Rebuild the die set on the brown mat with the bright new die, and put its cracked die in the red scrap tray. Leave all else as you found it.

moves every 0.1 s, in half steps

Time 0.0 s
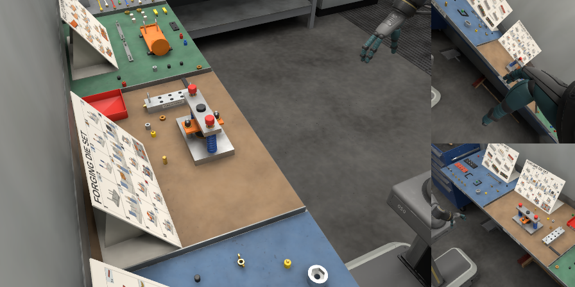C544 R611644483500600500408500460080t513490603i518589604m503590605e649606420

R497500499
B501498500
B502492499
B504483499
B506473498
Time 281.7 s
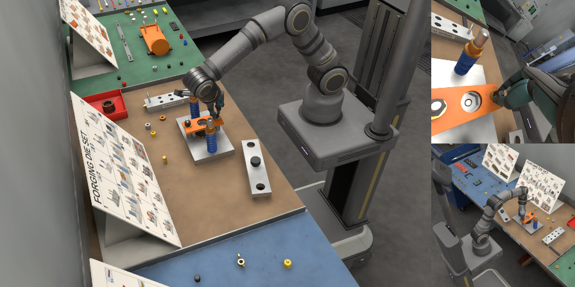C544 R492687477500600501549499587005t514527604i513552605m505538552e547615489

Rt500510497
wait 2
Rt500507498i501492498
Rt500502500i500498500
Rt500499500i500501500
R498502501499492498500t500498500i500501500
R499500503496452500500t500498500i500502500
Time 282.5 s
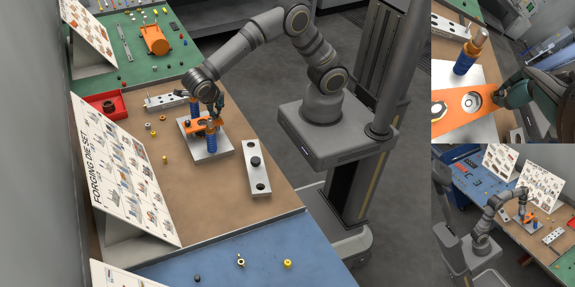C544 R492687477500600501549499587008t513525604i513554606m505538552e546616489

R499498503494404501500t500497500i500502500
R499498503489368501500t500495500i500506499m500500502
R501498502490350498500t500495500i500505499m500498504
R499498503489346496500i500503500m500498507
R498498501491346495500m500499506
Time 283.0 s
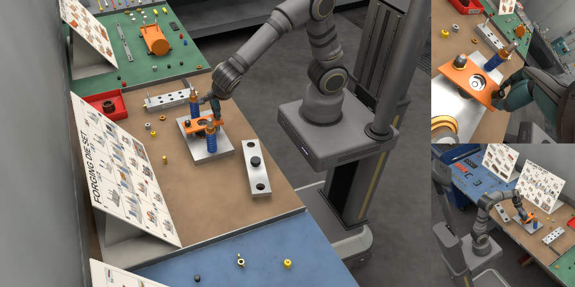C544 R492687478504600494460507592015t513520604i513560605m505536558e562607493

R498498501492346493500m500500505
R498498501492348493500m500500502
R497496499494356492500m500500502
R496496500495368494500
R496496500497378493500
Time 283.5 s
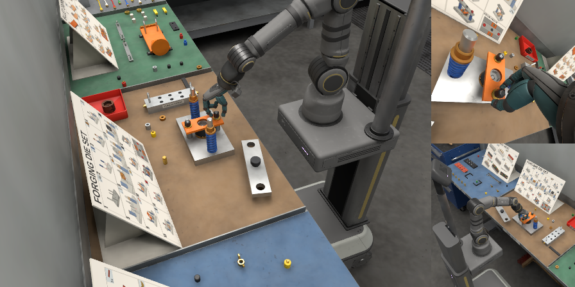C544 R492687477514599499402514514015t513520604i513560606m505536562e579604498

R496498500498380492500
R496498500499380494500
R495498498500374496500
R497498497499366498500
R499498498499358498500
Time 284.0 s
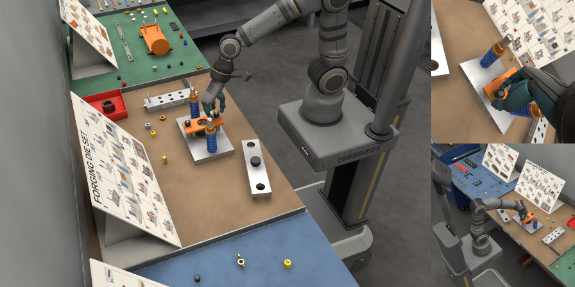C544 R492687477514598513426519435015t513520604i513560606m505536562e575604500

R499498498497350499500
R499498498497346499500
R502500499497344499500
R503500501499344498500
R503500501499344498500e419530496
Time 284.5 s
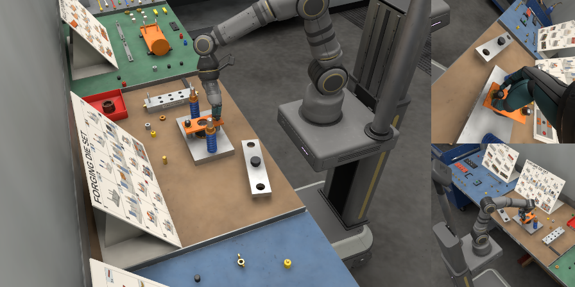C544 R492687477496598518522519404015t513520604i513560606m505536562e560608498

R501500502499346498500
R502500504499346498500
R502500504499346498500
R500498504499348498500i500498500
R499498503501382497500t500504500i500494500
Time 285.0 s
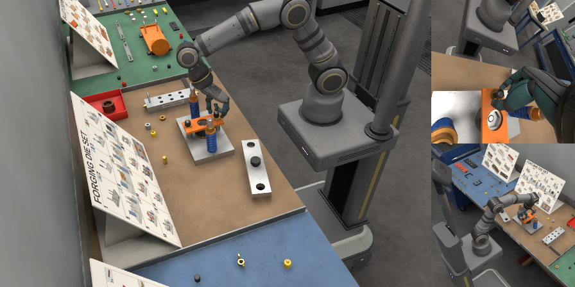C544 R492687478483598505595518475015t513520604i513559606m505536562e547613496

R499498503502428499500i500494500
Rt500504500i500493499
R500500500500490500500t500504500i501493500
Ri500499500
R498500501500502500500t500504500
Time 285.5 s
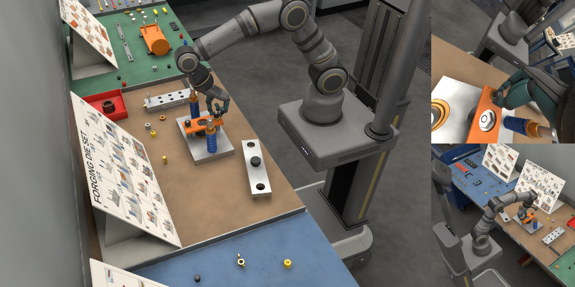C544 R492686477483599501598517496007t513525604i513553606m505536562e546614495

R498500501500536500500t500502499i501494498
R499500498500586500500t500506498i502488497m500500499
R499500498501628502500t501511497i503483495m500500497
R497500497501650502500t501513496
R495500498501658502500t502513496m500500497
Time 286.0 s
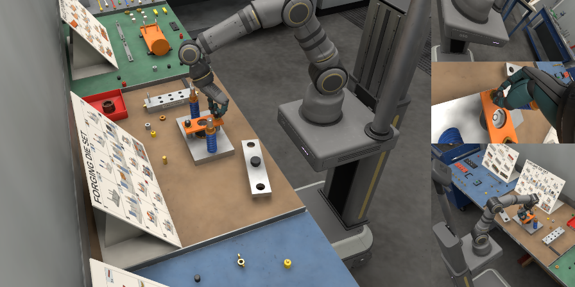C544 R492687477487598513575518436005t512525604i515550606m505536559e549612497

R494500501498660501500i501486495m500500497
R494500501498662501500t503513496
R495500503499662503500t504513496m500500497
R495500503501662502500
R495500504501660502500
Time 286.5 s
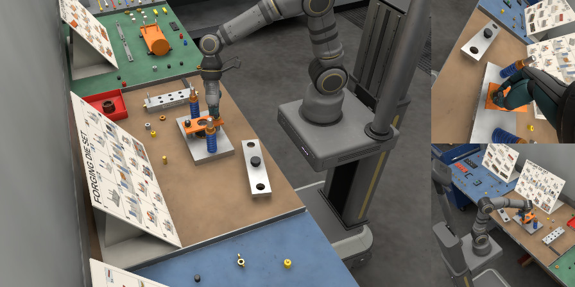C544 R492687477505598519474519405005t512526604i514550606m505536555e563606499

R498500505499654503500m500501498
R498500505499646503500
R500500504499638503500
R500500504499632503500
R500500504501630502500
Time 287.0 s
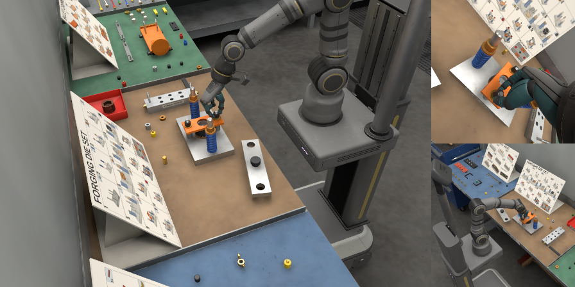C544 R492687477518598506406519470005t512526604i514551606m505537553e577604499

R502500504501630502500
R502500504501634502500
R502500504502640504500
R502500504503650503500t504511496m500501499
R503500503503656503500
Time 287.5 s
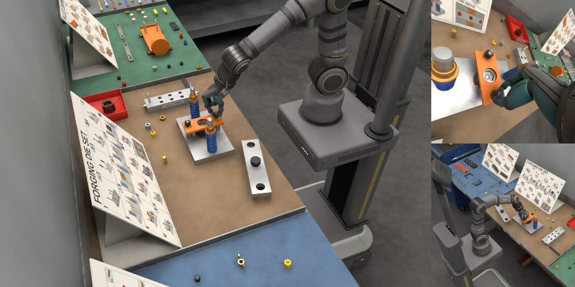C544 R492687478515598489422518560005t513527604i514552606m505538553e575604497

R503500501503660501500
R503500501503660501500
R502500499503660501500
R504500498503660501500
R503500497503660501500
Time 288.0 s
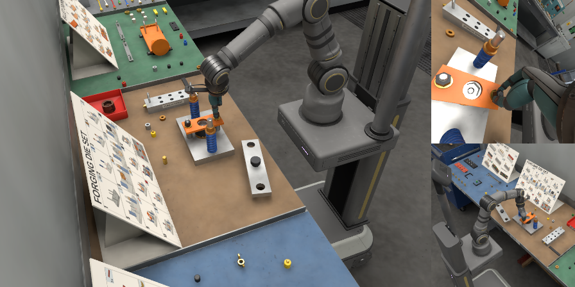C544 R492687478496598483520517596006t514526604i514551606m505538553e558608493

R501500497502632499500
R499500498502586499500
hold
hold
hold
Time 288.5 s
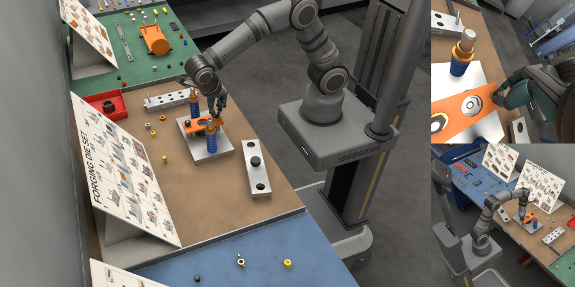C544 R492687478489599488563516576006t514526604i514551606m505538553e551612491

hold
Rt502509498i501489496
Rt501503499i500496499
Rt500499500i500501500
R497498499498492501500t500499500i500501500
R498500501498454501500t500498500i500502500
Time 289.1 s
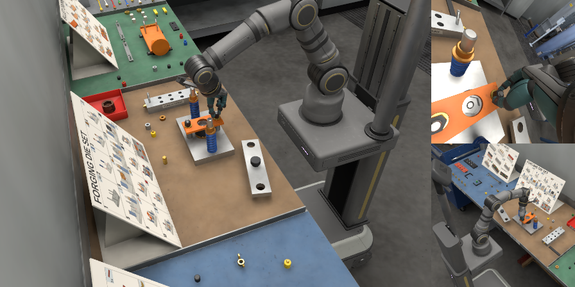C544 R492687478489599488562516576008t514525604i514553606m505538553e551612492

R496500502499410498500t500497500i500502500
R496500502499374498500t500494500i500506499m500500501
R496498500499360498500i500506499m500499505
R496498500500356500500t499498500m500498506
R497498499500354500500i499501500m500499506
